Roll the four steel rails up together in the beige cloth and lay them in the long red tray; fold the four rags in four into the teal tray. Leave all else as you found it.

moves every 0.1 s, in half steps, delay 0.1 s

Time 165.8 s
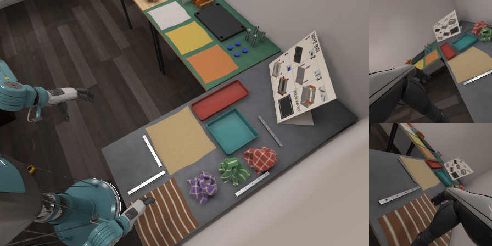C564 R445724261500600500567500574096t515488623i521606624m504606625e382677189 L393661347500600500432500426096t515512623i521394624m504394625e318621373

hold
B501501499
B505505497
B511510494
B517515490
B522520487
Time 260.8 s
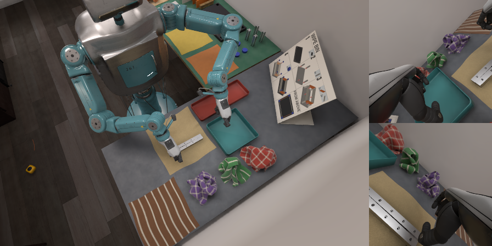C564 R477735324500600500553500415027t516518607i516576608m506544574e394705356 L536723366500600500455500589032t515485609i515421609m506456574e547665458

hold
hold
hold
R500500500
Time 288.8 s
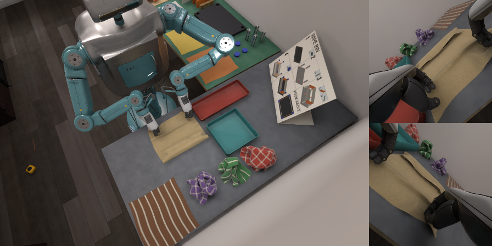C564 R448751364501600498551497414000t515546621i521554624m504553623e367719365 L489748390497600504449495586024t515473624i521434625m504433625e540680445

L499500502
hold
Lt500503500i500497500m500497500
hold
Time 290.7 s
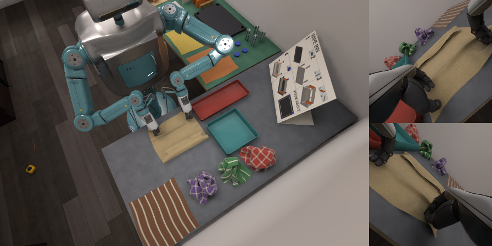C564 R448751364501600498551497414000t515546621i521554624m504553623e367719365 L489750390497600504449495586033t515477624i521429625m504429625e539682446

Lt500495500i500502500m500502500
Lt500501500i500499500m500499500
L500504500t500496500i500502500m500501500
Lt499500500m500502500
L500504500t500498500i500500501m500501500
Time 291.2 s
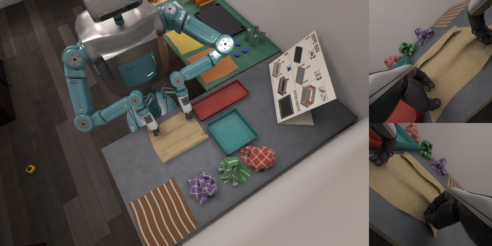C564 R448751364501600498551497414000t515546621i521554624m504553623e367719365 L489750389497600504449495586028t515474624i521431625m504431625e539682446

L501504498t500494499i500503500m500502500
Lt500499500i500499500m500500501
Lt500495499i500503500m500502500
Lt500503501i500499501m500500501
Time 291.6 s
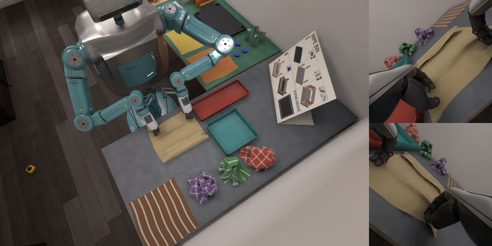C564 R448751364501600498551497414000t515546621i521554624m504553623e367719365 L490750389497600504449495586022t515470624i521434625m504433625e539682446

Lt500501500i500499500m500501500
Lt500496499i500502499m500502499
L500504500t500499500i500501500m500501500
Lt500495499i500504500m500502500
Lt501492498i500506499m500503499
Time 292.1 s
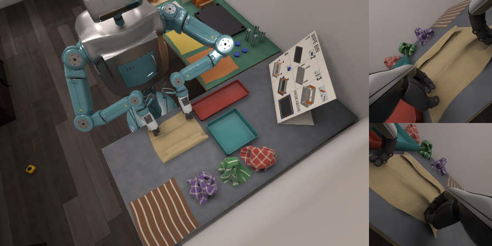C564 R448751364501600498551497414000t515546621i521554624m504553623e367719365 L490750389497600504449495586018t515469624i521436625m504435625e539682445

L500504500t501487497i500509498m500504499
Lt501489497m500504499
L501502498i500505499
Lt499510503i500495502m500499501
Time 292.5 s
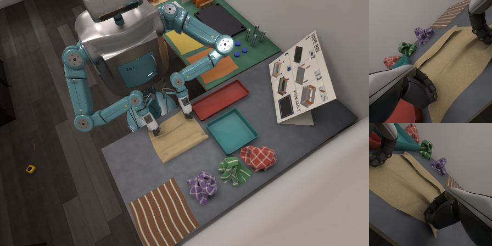C564 R448751364501600498551497414000t515546621i521554624m504553623e367719365 L490751389497600504449495586000t516457621i521444623m504439623e539682445

Lt499509503i500495502m500497501
L503500499t499504502i500498501m500499501
Lt500504501i500496501m500498501
L502502497t500497499i500501500m500501500
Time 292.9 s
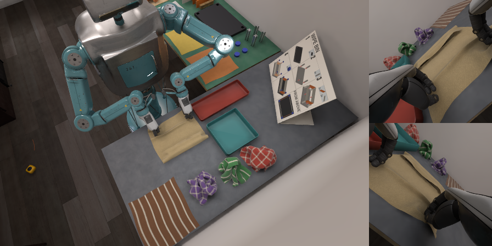C564 R448751364501600498551497414000t515546621i521554624m504553623e367719365 L490750389497600504449495586009t515464623i521442624m504438624e539682446

Lt501491498i500504499m500502500
Lt501487496i500507498m500504499
hold
Lt500496499i500503500
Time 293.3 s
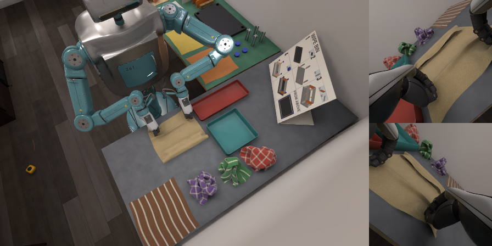C564 R448751364501600498551497414000t515546621i521554624m504553623e367719365 L490751388497600504449495586000t516456621i521445623m504442623e539682445

L501500498t499509503i500495502m500497502
Lt500504502i500498501m500499501
Lt500508503i500496502m500500502
Lt500501501i500499501m500499501
Lt500494499i500503500m500501500
L503504499t499500500i500499500
